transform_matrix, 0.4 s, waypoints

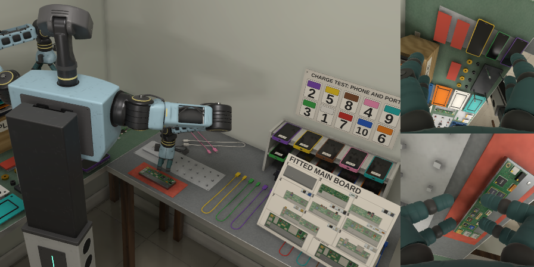R 348 -239 883, -1 7 -100, -99 -16 0, 29, tips 19 -23 110, 19 23 109, -19 23 110, -19 -22 110. L 418 320 1177, 0 0 -100, 0 -100 0, 112, tips 19 66 131, 19 -66 131, -19 -66 131, -19 66 131. Base. Camera -1015 -670 1982, 83 18 -53, 25 -96 7
right matrix: 0.157 -0.988 -0.013 0.348 -0.985 -0.157 0.065 -0.239 -0.067 0.003 -0.998 0.883; gripper: 0.029; thumb: 0.019 -0.023 0.110; index: 0.019 0.023 0.109; middle: -0.019 0.023 0.110; ring: -0.019 -0.022 0.110
left matrix: 1.000 0.000 -0.002 0.418 0.000 -1.000 -0.001 0.320 -0.002 0.001 -1.000 1.177; gripper: 0.112; thumb: 0.019 0.066 0.131; index: 0.019 -0.066 0.131; middle: -0.019 -0.066 0.131; ring: -0.019 0.066 0.131
base: 0.000 0.000 0.000

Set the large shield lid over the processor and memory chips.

right matrix: 0.626 -0.780 -0.024 0.435 -0.779 -0.626 0.038 -0.206 -0.044 -0.005 -0.999 0.881; thumb: 0.019 -0.023 0.109; middle: -0.019 0.023 0.109; ring: -0.019 -0.023 0.109
left matrix: 1.000 0.000 -0.003 0.418 0.000 -1.000 -0.001 0.320 -0.003 0.001 -1.000 1.177
